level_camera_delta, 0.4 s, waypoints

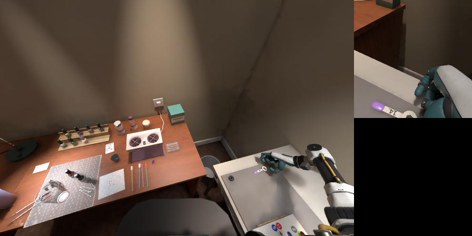R 515 691 284, -41 90 -16, -35 1 94, 21, tips 17 22 106, 17 72 108, 6 44 74, -10 40 66, -21 39 60. Base. Camera 1516, 0 71 70, 100 0 0

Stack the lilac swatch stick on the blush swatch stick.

R503520493500499500501t500500500i500500499m500500500r500500500l500500499 B500500500
